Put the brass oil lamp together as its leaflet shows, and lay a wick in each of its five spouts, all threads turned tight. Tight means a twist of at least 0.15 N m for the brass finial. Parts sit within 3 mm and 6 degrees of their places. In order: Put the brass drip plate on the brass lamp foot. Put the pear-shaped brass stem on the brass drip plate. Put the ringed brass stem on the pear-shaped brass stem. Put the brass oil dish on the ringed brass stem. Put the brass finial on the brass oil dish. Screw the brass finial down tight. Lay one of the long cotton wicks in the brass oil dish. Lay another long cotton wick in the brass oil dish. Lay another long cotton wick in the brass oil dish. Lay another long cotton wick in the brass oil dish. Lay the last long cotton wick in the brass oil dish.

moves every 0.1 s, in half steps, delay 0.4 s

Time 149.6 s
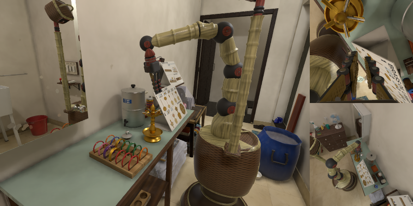C517 R500543497524596515445500583015e588463483

R505498614503528500500
R505498614501528501500
R506502613501528501500
R508510612503528500500
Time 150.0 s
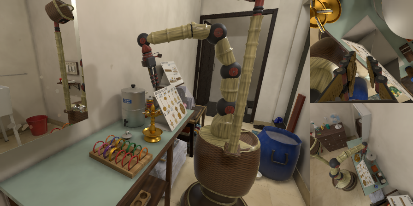C517 R499541517526596511461500592022e583465490

R509526607503528500500
R511544602503528500500
R517562590503528500500
R521574580501528501500
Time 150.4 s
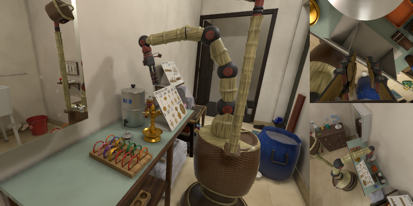C517 R500541540527596505481501598022e577467498

R522584570501528501500
R522590564501528501500
R520594560503528500500
R520592560503528500500
